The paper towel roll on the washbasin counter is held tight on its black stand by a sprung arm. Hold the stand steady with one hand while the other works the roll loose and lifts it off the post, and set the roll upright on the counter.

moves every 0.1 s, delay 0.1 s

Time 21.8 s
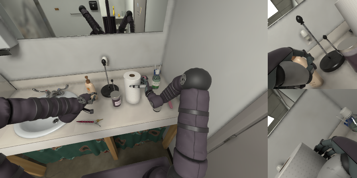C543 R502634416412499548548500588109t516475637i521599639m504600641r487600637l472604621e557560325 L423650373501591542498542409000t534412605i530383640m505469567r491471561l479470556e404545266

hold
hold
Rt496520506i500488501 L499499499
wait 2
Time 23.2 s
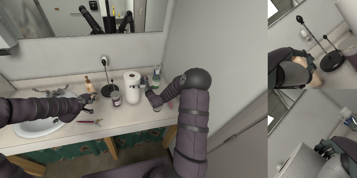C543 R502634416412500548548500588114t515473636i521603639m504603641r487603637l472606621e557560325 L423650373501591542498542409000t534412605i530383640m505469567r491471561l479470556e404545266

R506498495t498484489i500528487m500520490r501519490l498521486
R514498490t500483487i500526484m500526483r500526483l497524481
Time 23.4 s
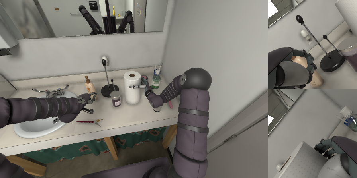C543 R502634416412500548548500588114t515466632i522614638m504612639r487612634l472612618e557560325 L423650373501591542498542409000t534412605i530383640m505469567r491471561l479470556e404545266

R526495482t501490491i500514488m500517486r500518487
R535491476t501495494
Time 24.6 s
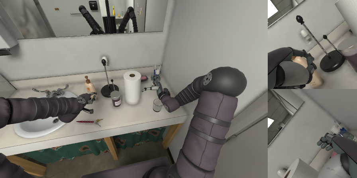C543 R522626402412500548548500588114t515452620i521634623m504634623r487634619l469632602e568550310 L423650373501591542498542409000t534412605i530383640m505469567r491471561l479470556e404545266

hold
hold
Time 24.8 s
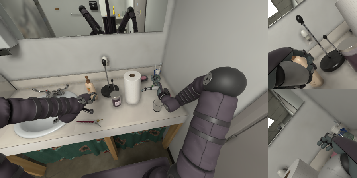C543 R522626402412500548548500588114t515452620i521634623m504634623r487634619l469632602e568550311 L423650373501591542498542409000t534412605i530383640m505469567r491471561l479470556e404545266

hold
hold
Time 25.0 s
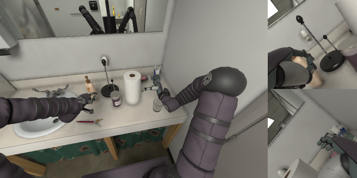C543 R522626402412500548548500588114t515452620i521634623m504634623r487634619l469632602e568550311 L423650373501591542498542409000t534412605i530383640m505469567r491471561l479470556e404545266

hold
hold
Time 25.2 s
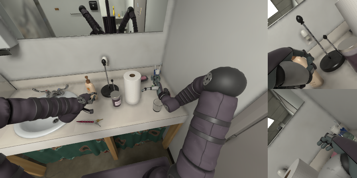C543 R522626402412500548548500588114t515452620i521634623m504634623r487634619l469632602e568550311 L423650373501591542498542409000t534412605i530383640m505469567r491471561l479470556e404545266

done
